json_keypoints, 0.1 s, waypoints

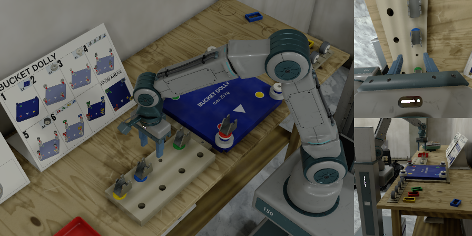R 343 -381 141, -1 1 -100, 2 -100 -1, 52. Base. Camera 955 283 1200, -51 -47 -72, -69 73 1
{"arm": {"points": [344.2, -382.4, 260.8, 342.8, -345.6, 141.2, 344.1, -417.1, 140.6]}, "base": [0.0, 0.0, 0.000]}

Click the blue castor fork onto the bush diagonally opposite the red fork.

{"arm": {"points": [364.6, -388.8, 247.1, 365.1, -352.9, 127.1, 366.3, -424.4, 127.1]}, "base": [0.4, 0.0, 0.000]}
